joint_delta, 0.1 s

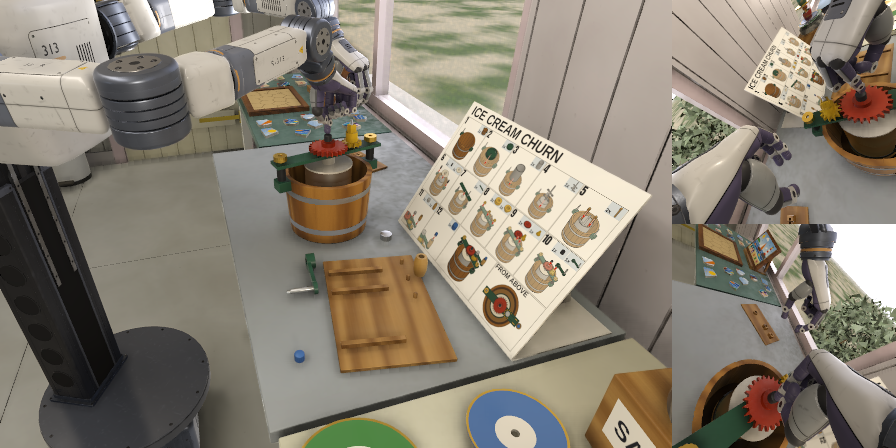R joints 89 8 -85 75 91 -58 -5, 571 141 1005, 1 0 -100, 32 95 0, 0, tips 21 44 80, 18 46 124, 6 44 74, -10 40 66, -22 39 60. L joints 108 66 -107 99 90 -51 10, 591 319 1012, 0 0 -100, -91 41 0, 34, tips 15 -22 124, 24 -71 125, 6 -71 126, -10 -40 66, -22 -39 59. Torso joints 675. Base. Camera 724 -758 1341, -13 84 -53, 99 15 0

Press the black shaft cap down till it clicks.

R497499498498498502499500t500500500i499502501m500500500r500500500l500500500 L499499500498501500499501t500500500i500500500m500500500r500500500l500500499 B500500500
